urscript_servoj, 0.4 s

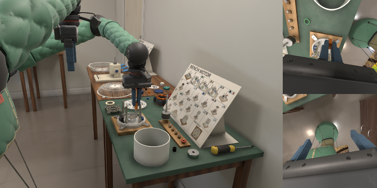R joints 127 54 -86 132 -51 100 -98, 453 -183 368, 0 0 -100, 0 -100 0, 110. L joints 112 20 -103 103 109 -80 -8, 693 -87 170, 0 0 -100, -100 -5 0, 9. Torso joints 515. Camera 512 -947 540, 21 91 -35, 98 -22 3
servoj([2.2211, 0.9466, -1.5091, 2.3042, -0.8934, 1.7371, -1.7139]) # right
rq_move(0) # right
servoj([1.9588, 0.3513, -1.8006, 1.8010, 1.9043, -1.4019, -0.1401]) # left
rq_move(234) # left
set_torso([0.515])

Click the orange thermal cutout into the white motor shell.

servoj([2.2203, 0.9484, -1.5095, 2.3046, -0.8942, 1.7373, -1.7152]) # right
servoj([1.9565, 0.4874, -1.8275, 1.7991, 1.8809, -1.4287, -0.2477]) # left
rq_move(255) # left
